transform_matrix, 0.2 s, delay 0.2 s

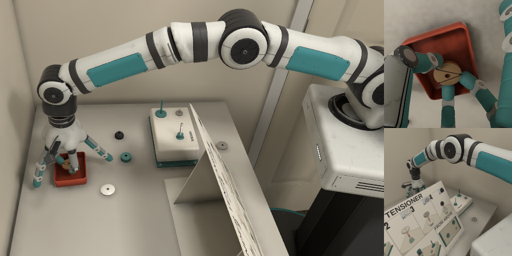R 778 137 812, 0 0 -100, 62 -78 0, 31, tips 0 -24 146, 89 -29 145, 14 18 146, -13 19 146, -99 -33 140. Base. Camera 485 765 1550, -1 -75 -66, -99 -9 12
matrix: 0.782 0.624 -0.003 0.778 0.624 -0.782 -0.003 0.137 -0.005 0.001 -1.000 0.812; gripper: 0.031; thumb: 0.000 -0.024 0.146; index: 0.089 -0.029 0.145; middle: 0.014 0.018 0.146; ring: -0.013 0.019 0.146; little: -0.099 -0.033 0.140
base: 0.000 0.000 0.000

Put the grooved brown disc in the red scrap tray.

matrix: 0.776 0.631 -0.004 0.778 0.631 -0.776 0.004 0.138 0.000 -0.006 -1.000 0.811; gripper: 0.032; thumb: 0.000 -0.025 0.146; middle: 0.015 0.018 0.146; ring: -0.014 0.020 0.146; little: -0.100 -0.033 0.140
